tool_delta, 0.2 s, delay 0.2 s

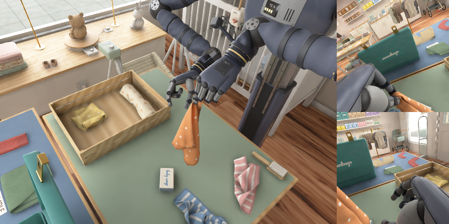R 55 587 600, -11 65 -75, -99 -16 1, 27, tips 15 18 124, 15 76 125, 6 44 74, -10 40 66, -21 39 60. L 97 441 469, -25 97 -1, 66 18 73, 0, tips 13 -41 125, 17 -52 126, 6 -45 63, -10 -43 56, -22 -42 51. Base. Camera 1604, 2 72 69, 100 -3 0

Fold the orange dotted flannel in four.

R493494502482504515501t500499500i500501500m500500500r500500499l501500499 L504500500504495476500t504479492i503521491m500501501r500500500l501500500 B500500500
